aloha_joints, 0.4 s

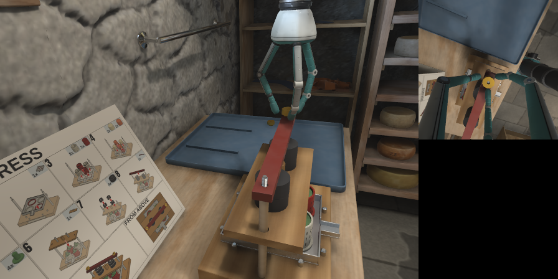R joints 102 25 -92 120 100 -87 -72, 455 21 234, 0 0 -100, -97 23 0, 40, tips 0 -27 199, 22 13 199, -23 13 200. Torso joints 381. Base. Camera 428 622 453, 31 -85 -43, -95 -31 -6
[1.785, 0.445, -1.608, 2.100, 1.743, -1.523, -1.260, 0.23, 0.000, -0.027, 0.199, 0.022, 0.013, 0.199, -0.023, 0.013, 0.200, 0.381, 0.000, 0.000, 0.000]

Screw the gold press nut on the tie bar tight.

[1.732, 0.446, -1.557, 2.104, 1.713, -1.574, -2.315, 0.22, 0.000, -0.026, 0.199, 0.022, 0.013, 0.199, -0.022, 0.012, 0.199, 0.382, 0.000, 0.000, 0.000]
